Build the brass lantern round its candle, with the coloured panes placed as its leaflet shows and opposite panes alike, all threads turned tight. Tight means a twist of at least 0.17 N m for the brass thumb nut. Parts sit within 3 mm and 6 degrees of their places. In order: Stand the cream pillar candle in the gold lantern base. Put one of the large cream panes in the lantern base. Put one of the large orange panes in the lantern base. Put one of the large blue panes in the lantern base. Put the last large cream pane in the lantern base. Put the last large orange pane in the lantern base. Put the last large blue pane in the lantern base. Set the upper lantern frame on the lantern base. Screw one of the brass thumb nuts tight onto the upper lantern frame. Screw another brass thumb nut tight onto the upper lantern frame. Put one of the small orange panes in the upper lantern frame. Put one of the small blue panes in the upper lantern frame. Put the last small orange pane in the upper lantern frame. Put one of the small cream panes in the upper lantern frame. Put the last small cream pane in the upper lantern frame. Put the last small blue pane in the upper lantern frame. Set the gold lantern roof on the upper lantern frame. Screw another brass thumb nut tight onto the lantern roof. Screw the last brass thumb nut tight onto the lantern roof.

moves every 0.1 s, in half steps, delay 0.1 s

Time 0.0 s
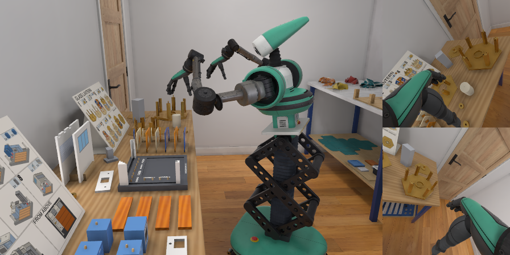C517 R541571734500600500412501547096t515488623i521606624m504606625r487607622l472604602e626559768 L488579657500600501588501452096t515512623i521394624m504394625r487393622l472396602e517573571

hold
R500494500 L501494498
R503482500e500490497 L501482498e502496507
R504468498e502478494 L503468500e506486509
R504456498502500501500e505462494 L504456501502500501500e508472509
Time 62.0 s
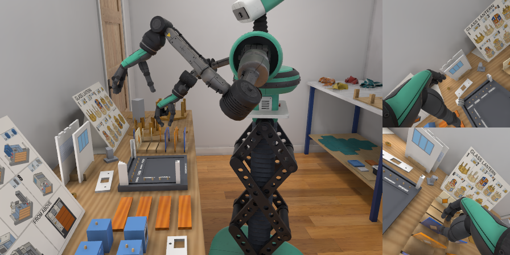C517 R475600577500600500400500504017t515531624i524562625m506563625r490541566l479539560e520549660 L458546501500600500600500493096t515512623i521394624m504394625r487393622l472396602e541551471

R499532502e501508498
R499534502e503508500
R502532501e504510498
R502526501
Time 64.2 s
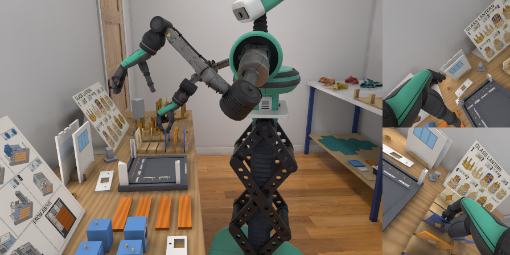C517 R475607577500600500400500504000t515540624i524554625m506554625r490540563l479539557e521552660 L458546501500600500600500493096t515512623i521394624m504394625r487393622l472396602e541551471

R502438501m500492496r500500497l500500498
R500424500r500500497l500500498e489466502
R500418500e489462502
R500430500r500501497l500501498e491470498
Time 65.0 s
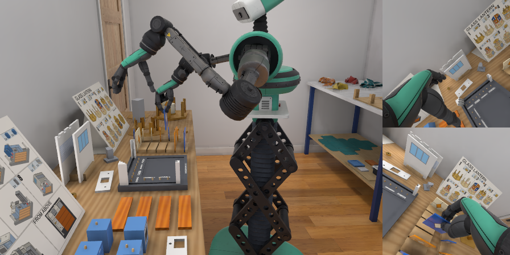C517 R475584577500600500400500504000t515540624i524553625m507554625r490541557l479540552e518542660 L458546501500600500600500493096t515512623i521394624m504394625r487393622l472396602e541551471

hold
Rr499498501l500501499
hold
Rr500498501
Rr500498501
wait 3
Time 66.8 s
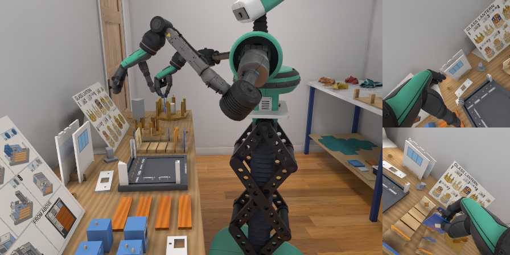C517 R472571598500600500401500489000t515540624i524553625m507554625r490538558l478542551e524537678 L458546501500600500600500493096t515512623i521394624m504394625r487393622l472396602e541551471

R486498619502474501500
R484496618500474500500
R484496618500476500500
R483498620499476502500
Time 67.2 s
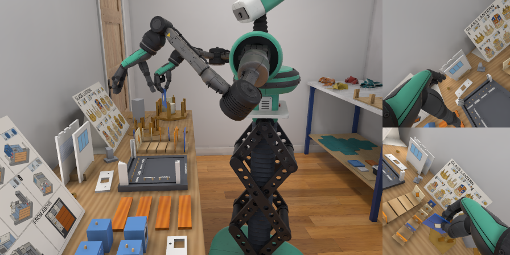C517 R469570624499600500405499470000t515540624i524553625m507554625r490538558l478542551e540537698 L458546501500600500600500493096t515512623i521394624m504394625r487393622l472396602e541551471

R483498620499474502500
R483496620500474500500
R483496620500474500500e550490527
R483498620502474501500e542490521
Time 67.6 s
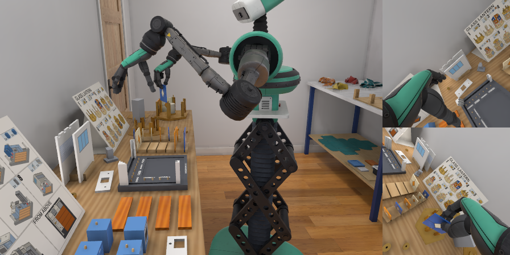C517 R465570649498600499412498452000t515540624i524553625m507554625r490538558l478542551e555537709 L458546501500600500600500493096t515512623i521394624m504394625r487393622l472396602e541551471

R483496620500474503500
R484498618500474500500
R485498621500476500500
R483498620500474500500
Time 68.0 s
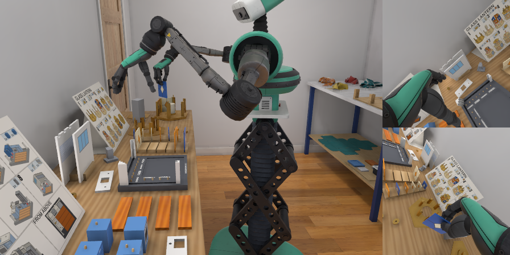C517 R462569675498600497423497436000t515540624i524553625m507554625r490538558l478542551e561536711 L458546501500600500600500493096t515512623i521394624m504394625r487393622l472396602e541551471

R484498618502474501500
R483504612502476501500
R486524592502480501500
R491544563500484500500
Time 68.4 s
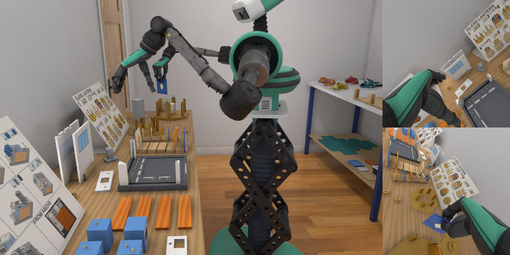C517 R458570700497600496436495424000t515540624i524553625m507554625r490538558l478542551e555536709 L458546501500600500600500493096t515512623i521394624m504394625r487393622l472396602e541551471

R495550534
R499540512
R500522503
R502506501502500501500
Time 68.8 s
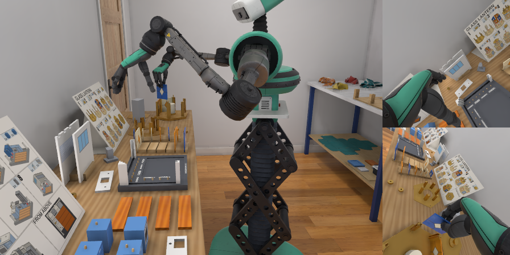C517 R458579707498600496440495420000t515540624i524553625m507554625r490538558l478542551e549538705 L458546501500600500600500493096t515512623i521394624m504394625r487393622l472396602e541551471

hold
hold
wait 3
R500500500
R500504500
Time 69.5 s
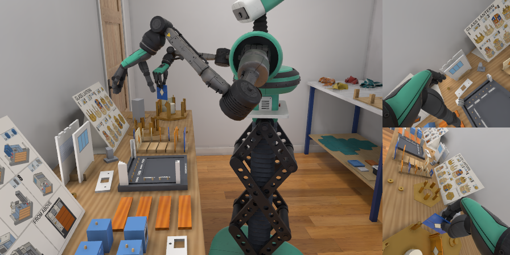C517 R458580707498600496440496420000t515540624i524553625m507554625r490538558l478542551e550539705 L458546501500600500600500493096t515512623i521394624m504394625r487393622l472396602e541551471

R500508500
R500508500
R499508502
R499508502498500499500
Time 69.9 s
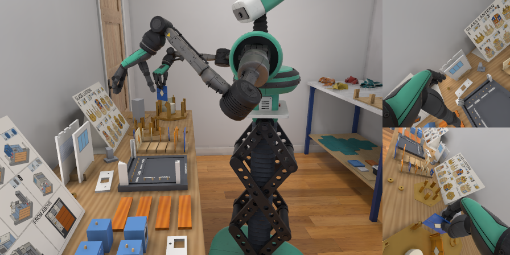C517 R458581707498600496440496420000t515540624i524553625m507554625r490538558l478542551e550539705 L458546501500600500600500493096t515512623i521394624m504394625r487393622l472396602e541551471

R500508500e498496499
R500508500
R500510500
R500512500
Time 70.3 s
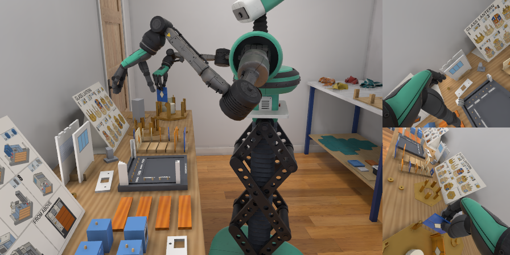C517 R457583707498600496440495420000t515540624i524553625m507554625r490538558l478542551e549539705 L458546501500600500600500493096t515512623i521394624m504394625r487393622l472396602e541551471

R500510500
R500508500
R500508500
R500510500
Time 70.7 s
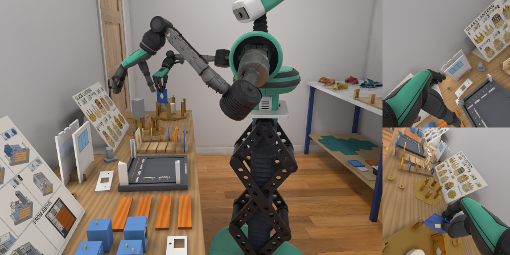C517 R457586707498600496440495420000t515540624i524553625m507554625r490538558l478542551e549540705 L458546501500600500600500493096t515512623i521394624m504394625r487393622l472396602e541551471

R501508498
hold
hold
hold
